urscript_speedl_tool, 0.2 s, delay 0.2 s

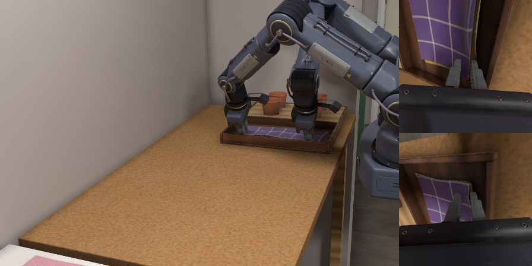R 318 520 1451, 17 90 40, -35 43 -83, 16. L 121 521 1536, 17 90 40, -35 43 -83, 16. Base. Camera 550, -1 32 95, 100 5 0

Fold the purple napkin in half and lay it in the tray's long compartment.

speedl(in_tool([-0.002, -0.010, -0.063, 0.00, 0.00, 0.00]), a=5) # right
rq_move(218) # right
speedl(in_tool([-0.002, -0.010, -0.060, 0.00, 0.00, 0.00]), a=5) # left
rq_move(218) # left
set_base([0.000, 0.000, 0.00])
